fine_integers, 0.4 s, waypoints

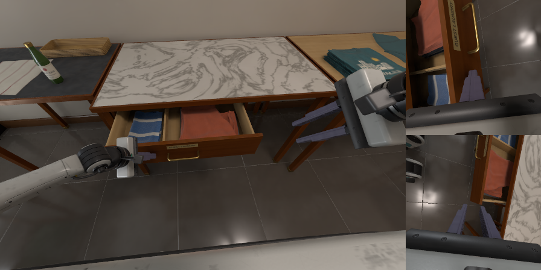R 376 -283 326, 41 18 -90, 91 1 42, 34. L 495 177 67, 48 -30 -82, -87 -2 -50, 0. Base. Head -5 52. Camera 144 -7 636, 62 -5 -79, -9 -100 0
37578,-28307,32606,19960,20965,6261,3422,49471,17709,6713,-19594,20920,-8641,0,0,0,0,-885,9059

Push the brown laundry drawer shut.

37601,-28345,32523,19944,21001,6144,3422,54540,18263,6713,-19417,20728,-8787,0,-13,3,4,-900,9059
